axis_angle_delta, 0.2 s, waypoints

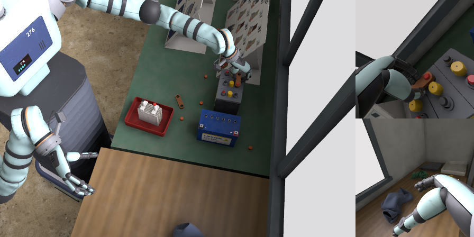R 488 -218 348, 69 40 -61, 52 -86 2, 81, tips 13 -10 103, 18 89 104, 3 90 105. L 666 416 130, 0 0 -100, -95 -32 0, 14, tips 12 -25 104, 20 -52 105, 5 -52 105. Base. Camera 811 -365 1153, -23 43 -87, 87 49 2

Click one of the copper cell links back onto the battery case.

right position: 0.1 0.0 0.0
left position: 0.0 0.0 -0.4; rotation: 0.09 -0.06 -0.99 0.7; gripper: 0.0; thumb: 0.3 -2.7 -1.1; index: -0.2 1.4 -0.5; middle: -0.1 1.3 -0.6
base: 0.0 0.0 0.0
